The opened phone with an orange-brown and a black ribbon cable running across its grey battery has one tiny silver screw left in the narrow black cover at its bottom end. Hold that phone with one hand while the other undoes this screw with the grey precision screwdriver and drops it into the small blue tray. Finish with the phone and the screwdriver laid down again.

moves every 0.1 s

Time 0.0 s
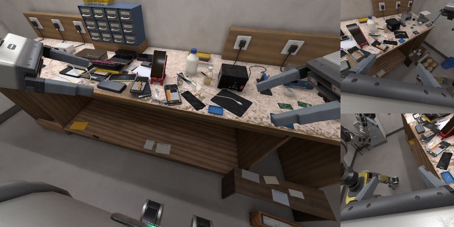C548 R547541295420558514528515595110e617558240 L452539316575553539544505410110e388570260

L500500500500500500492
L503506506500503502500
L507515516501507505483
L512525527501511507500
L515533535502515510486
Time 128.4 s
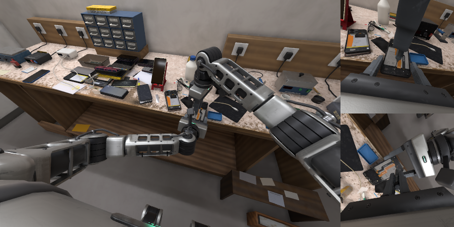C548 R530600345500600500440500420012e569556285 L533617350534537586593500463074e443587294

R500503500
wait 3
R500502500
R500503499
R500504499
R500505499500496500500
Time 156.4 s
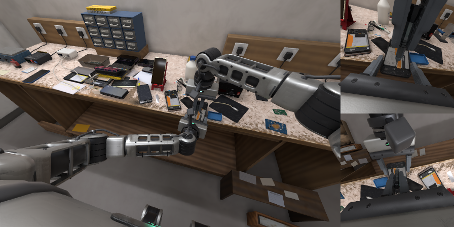C548 R530601345500600500402500518012e574541288 L533618350534537586593500463074e443587294

R499501500500445500500
R499498500500465500500
R500496500500491500500
R500497500500522500500
R500498500500546500500e500505499
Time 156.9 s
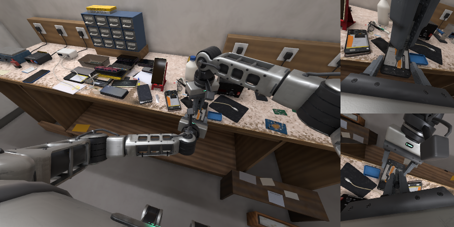C548 R530600345500600500402500481012e574540289 L533617350534537587593500463074e443587294

R500499500500556500500
R500499500500558500500
R500499500500558500500
R500500499500558500500
R500500499500558500500
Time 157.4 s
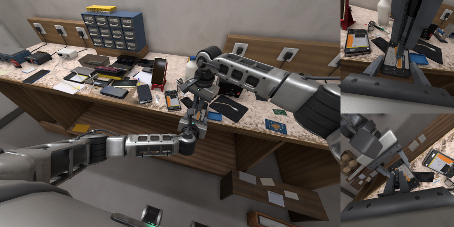C548 R530599345500600500436500577012e574542288 L533618350534537586593500463074e443587293

R500500500500558500500
R500500500500559500500
R500500500500559500500
R500500500500558500500
R500500500500558500500
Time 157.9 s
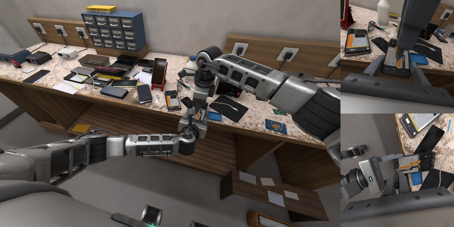C548 R530599345500600500539500592012e574544288 L533618350534537586593500463074e443587293

R500500500500558500500
R500500499500558500500e498507500
R499500499500559500500
R499500500500559500500
R500500500499558500500
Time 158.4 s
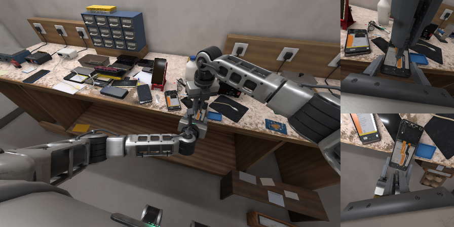C548 R530599345500600500600500507012e574546288 L533617350534537586593500463074e443587293

R500500500499558500500
R500499500500558500500
R500499500500559500500
R500500500500559500500
R500501500500558499500
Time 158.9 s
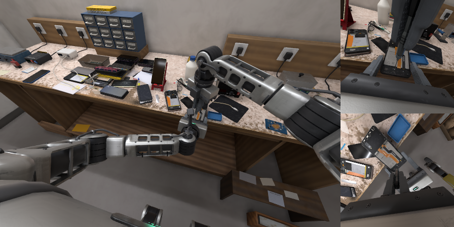C548 R530599345499600500551500414012e573549287 L533617350534537586593500463074e443587294

R500500500499558500500e495509499
R500500500500558500500
R500500500500558500500
R500499500500555500500
R500500500499534500500
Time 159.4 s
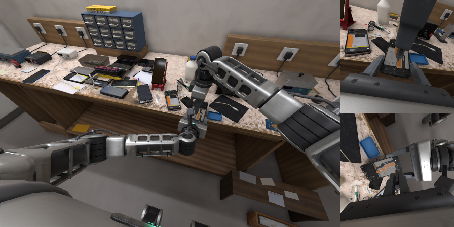C548 R530599345499600500449500414012e571553286 L533617350534537586593500463074e443587294

R500500500500512500500
hold
hold
hold
R500502500
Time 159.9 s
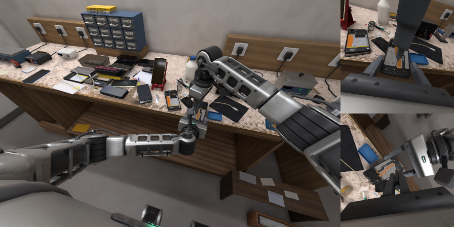C548 R530599345499600500440500420012e571553286 L533617350534537586593500463074e443587294

R500503500
R500504500
R500504500500496500500
R500502500500476500500
R500501499500454500500
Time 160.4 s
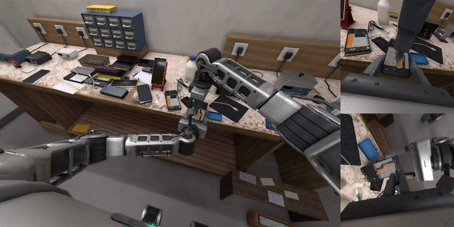C548 R530601345499600500462500408012e571553286 L533618350534537586593500464074e443587294

R500501499500444500500
R500501500500442500500
R500501500500442500500
R500501500500442500500
R500501499500442500500
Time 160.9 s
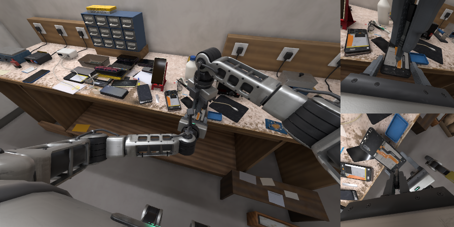C548 R529600345500600499564500423012e572549287 L533618350534537586593500464074e443587294

R500501500501441500500
R501501500501441501500
R501502500500442500500
R500501500500442500500
R499501500500442500500
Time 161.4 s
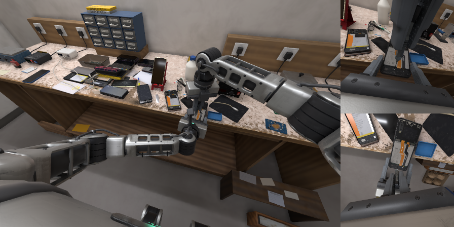C548 R530600345500600500598500522012e573546288 L533617350534537586593500464074e443587293

R500501500500442500500
R500501500500441501500
R500501500500441501500e502499499
R500502500501442500500
R500502500501442500500
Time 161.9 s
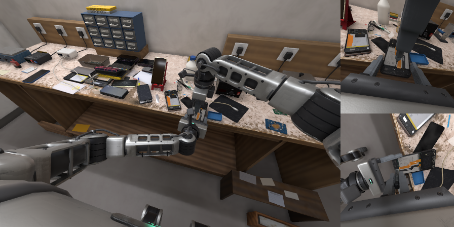C548 R530600345500600500525500597012e574544288 L533618350534537586593500464074e443587294

R500501500500441500500
R500501500500441500500
R499501500500442500500
R500501500500442500500
R500501500500441500500
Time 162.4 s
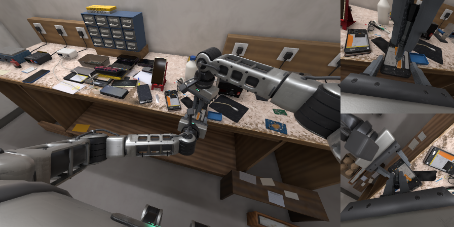C548 R530600345500600500425500566012e574541288 L533617350534537586593500463074e443587294

R499502500500441500500
R499502500500442500500
R499501500500442500500
R500501499500446500500
R500499500500466500500
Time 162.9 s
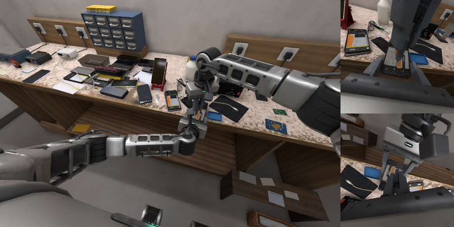C548 R530600345500600500405500470012e574540289 L533617350534537586593500463074e443587294

R500496500500491500500
R499496500500522500500
R499497500500546500500e500504499
R500499500500556500500
R500500500500558500500
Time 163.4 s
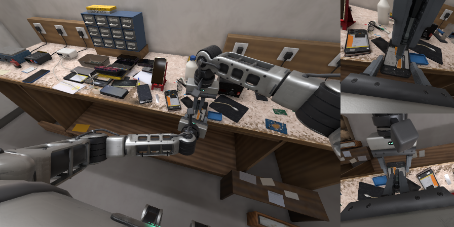C548 R530599345500600500405500532012e574540289 L533617350534537586593500463074e443587294

R500500500500559500500
R500500500500558500500
R500500500500558500500
R500500499500558500500
R500500499500558500500
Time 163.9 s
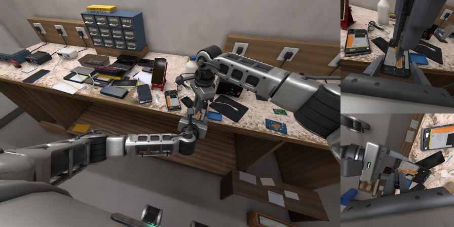C548 R530599345500600500485500599012e574542288 L533617350534537586593500463074e443587294

R500500500500559500500
R500500500500559500500
R500500500500558500500
R500499500500558500500e498508499
R500499500500559500500
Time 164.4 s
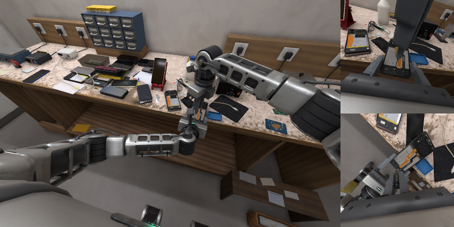C548 R530599345499600500582501558012e574544288 L533617350534537586593500464074e443587294

R499500499500558500500
R500500499500558500500
R500500500500559500500
R500500500499559500500
R499500500499558500500
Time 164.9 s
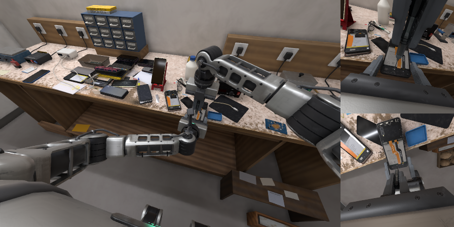C548 R530599345499600500589500454012e573547287 L533617350534537586593500463074e443587294

R500500500500558500500
R500500500500558500500
R500500500500558500500
R500500500499559500500
R500500500499559500500
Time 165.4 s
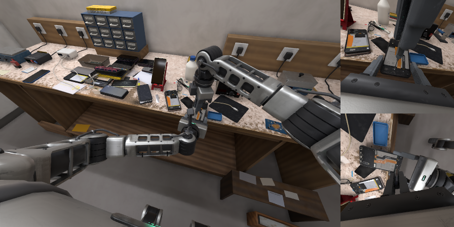C548 R530599345499600500499500400012e572550287 L533617350534537586593500463074e443587294

R500500500499558500500
R500500500500554499500
R500500500500534499500
R499500500500512500500
R500500500
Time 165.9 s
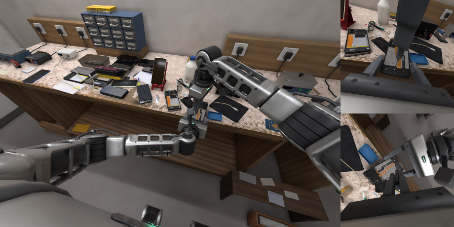C548 R530599345500600500440500420012e571552287 L533617350534537586593500463074e443587294

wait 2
R500501500
R500503500
R500504500
R499504500500496500500
R499502499500476500500
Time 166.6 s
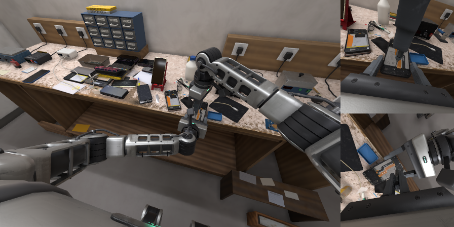C548 R529601345500600500442500418012e571552287 L533618350534537586593500464074e443587293

R500501499500454500500
R501501500500444500500
R500501500500442500500e501498500
R500501500500442500500
R500501499500442500500
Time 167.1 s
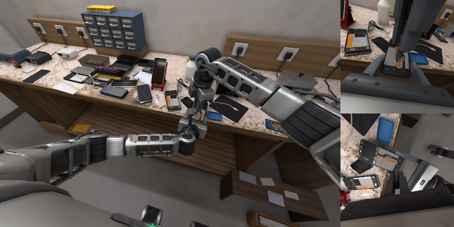C548 R529601345500600500536500407012e572550287 L533618350534537586593500464074e443587293

R501501499500442501500
R501501500500442501500
R500501500501442500500
R500501500501441500500
R501501500500441500500
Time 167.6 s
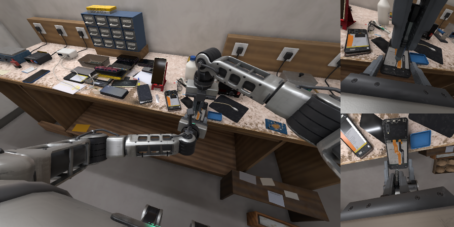C548 R530600345500600500599500490012e573546288 L533618350534537586593500464074e443587293

R501501500500442500500
R500502500500442500500
R500501500500442500500
R500501500500441501500
R500501500500441501500
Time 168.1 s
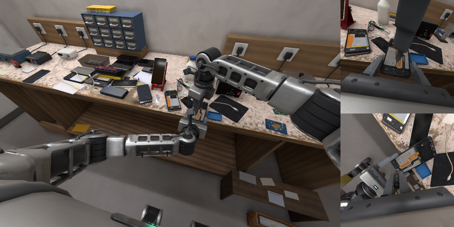C548 R530600345500600500555500584012e574544288 L533618350534537586593500464074e443587293

R500502500500442500500
R500501500500442500500
R500501500500441500500
R500501500500441501500
R500502500500442501500
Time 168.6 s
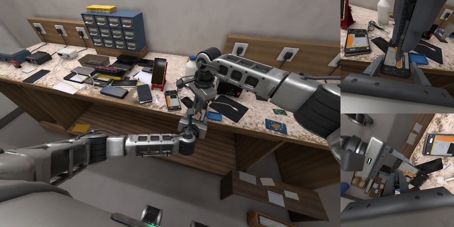C548 R530600345500600500450500587012e574541288 L533618350534537586593500463074e443587293

R500501500500442500500
R499501500501442500500
R499501500501442500500
R500501499500441500500
R500501500500445500500
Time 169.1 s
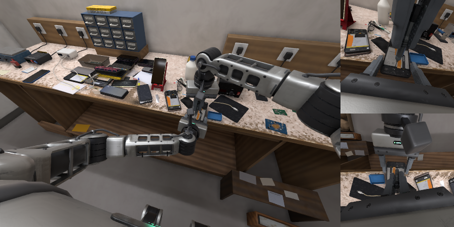C548 R530600345500600500400500495012e574540289 L533618350534537586593500463074e443587294

R500499500500466500500
R500496500500492500500
R500496500500522500500e500502500
R500497500500546500500e500503500
R500500500500557500500
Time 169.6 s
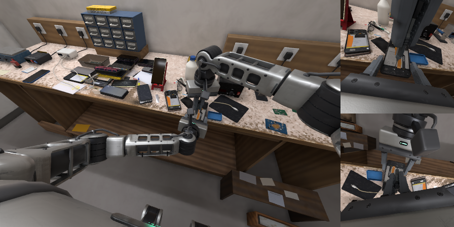C548 R530599345500600500400500500012e575540289 L533617350534537586593500463074e443587294

R500500500500558500500
R500500500500558500500
R500499500500558500500
R500500500499558500500
R500500499499558500500
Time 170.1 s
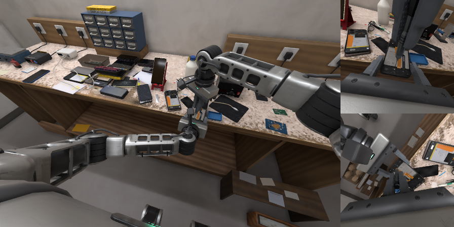C548 R530599345500600500454500589012e574541289 L533617350534537586593500463074e443587294

R500500499500559500500e500506499
R500499500500559500500
R500500500500558500500
R500500500500558499500
R500500499500558500500
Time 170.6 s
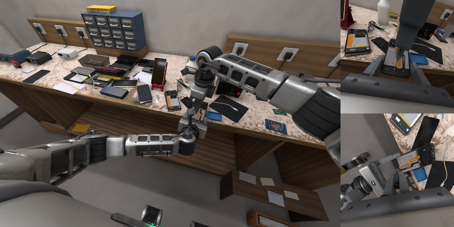C548 R530599345500600500558500581012e574543288 L533618350534537586593500463074e443587293

R499500500500558500500
R500500500500559500500
R499500500500559500500
R500500500500558500500
R500500500499558500500
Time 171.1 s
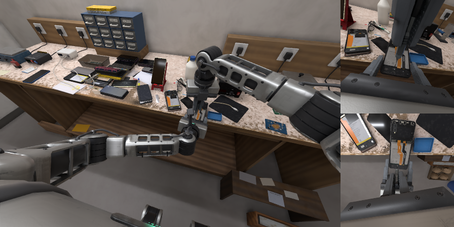C548 R530599345499600500599501485012e574545288 L533618350534537586593500463074e443587293

R500500500499558500500e497508499
R500500500500558500500
R500500500500559499500
R500499500499559499500
R499500500500558500500
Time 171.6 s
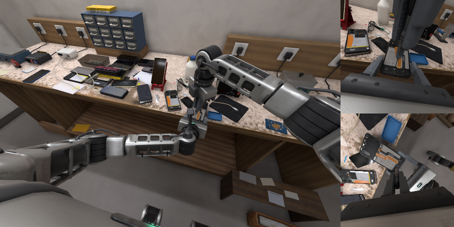C548 R529599345500600500532500405012e572548287 L533617350534537586593500463074e443587294

R500500500500558500500
R501500500500559500500
R500500500500555500500
R499500500500534500500
hold
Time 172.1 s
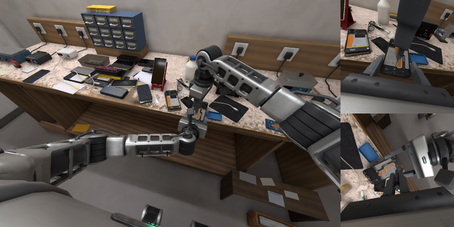C548 R529599345500600500441500419012e571551287 L533617350534537586593500463074e443587294

hold
R500500500500500500500
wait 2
R500501500
R500503500
R500504500
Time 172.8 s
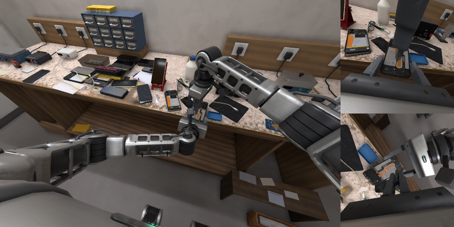C548 R529600345500600500440500420012e571551287 L533617350534537586593500463074e443587294

R500504499500496500500
R500502499500476500500
R501501499500454500500
R501501500500444500500
R500501500500442500500
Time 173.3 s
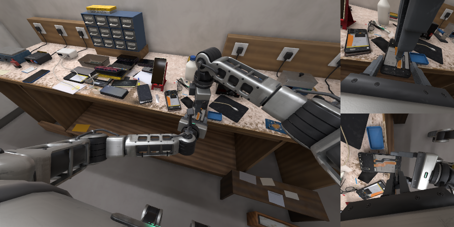C548 R529600345500600500504500400012e572550287 L533618350534537586593500464074e443587294

R500501499500442500500
R500501500500442500500
R500501500500442500500
R500501499500441501500
R501501499500441501500
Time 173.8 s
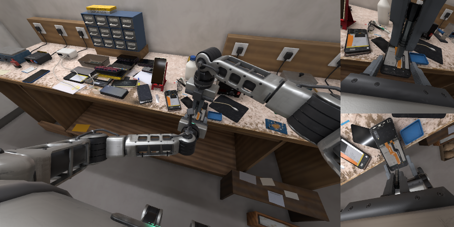C548 R530600345499600500591500458012e573546288 L533617350534537586593500463074e443587294

R501501500500442500500e501500499
R500502500500442500500
R500502499500442500500
R500501499500441500500
R500501500500441500500
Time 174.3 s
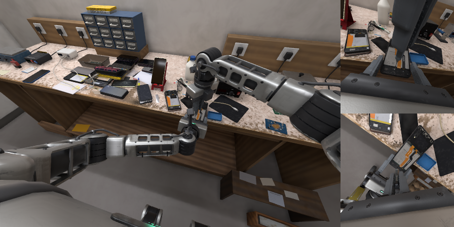C548 R530600345500600500579500562012e574545288 L533618350534537586593500463074e443587294

R500501500500442500500
R500501500500442500500
R500501500500441500500
R500502500500441501500
R500502500500442501500
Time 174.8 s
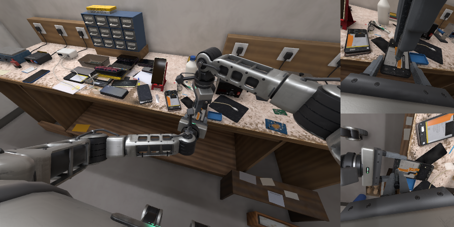C548 R530600345499600500481500598012e574542288 L533618350534537586593500464074e443587294

R500501499500442500500
R500501499500442500500
R499501499500441500500
R499502500500441500500
R499501500500442500500
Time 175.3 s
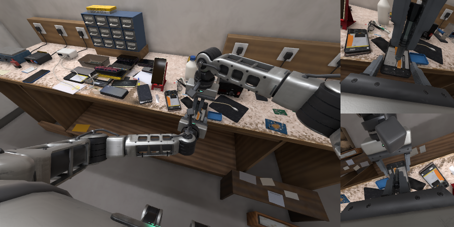C548 R530600345499600500404499528012e574540289 L533618350534537586593500464074e443587293

R500501499500442500500
R500501499500445500500
R500499500500466500500
R500496500500492500500
R499496500500522500500
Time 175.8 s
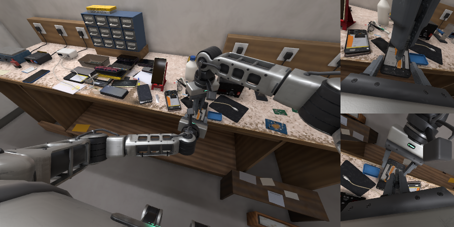C548 R530599345499600500404499472012e575539289 L533617350534537587593500463074e443587294

R500497500500546500500
R500499500499557500500
R500500500499558500500e499506499
R500500500500558500500
R500500500500558500500
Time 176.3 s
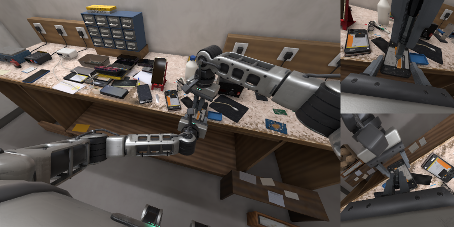C548 R530599345499600500428500570012e574541289 L533617350534537586593500463074e443587294

R500500499500558500500
R500500499500558500500
R500500500500559500500
R500500500499559500500
R500500500499558500500
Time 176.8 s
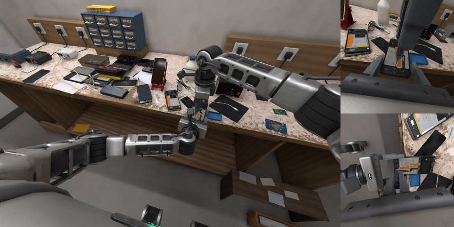C548 R530599345499600500529501596012e574542288 L533617350534537586593500463074e443587294

R500500500500558499500
R500500500500558499500
R499499499500558500500
R500499499500559500500
R500500500500559500500e498508499
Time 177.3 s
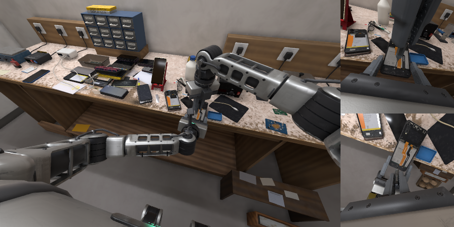C548 R530599345500600500598500518012e574543288 L533617350534537586593500463074e443587294

R500500501500558500500
R500501500500558500500
R500500500500558500500
R500500500499559500500
R499500500499559500500
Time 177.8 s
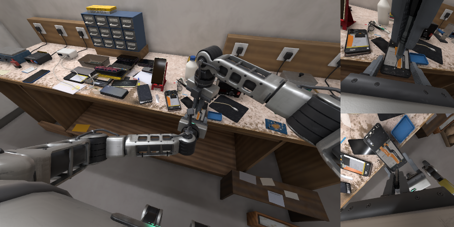C548 R530599345499600500560500420012e573547287 L533617350534537586593500463074e443587294

R499500500500558499500
R500500500500558499500
R500500500500558500500
R500500500500558500500
R500499500500555500500
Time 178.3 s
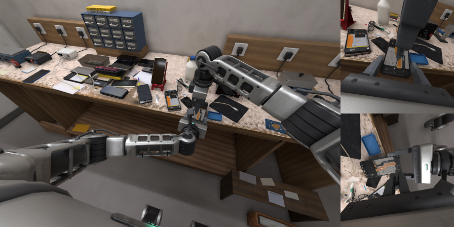C548 R529599345500600500458500409012e572549287 L533617350534537586593500463074e443587294

R500500500500534500500
R500500500500512500500
hold
hold
hold
R500495500
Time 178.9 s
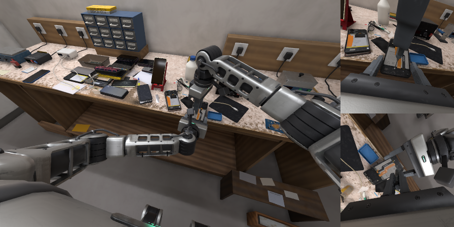C548 R530599345500600500440500420012e572550287 L533617350534537586593500463074e443587294

R502490501
R513489504
R525491509
R534495512
R537498514
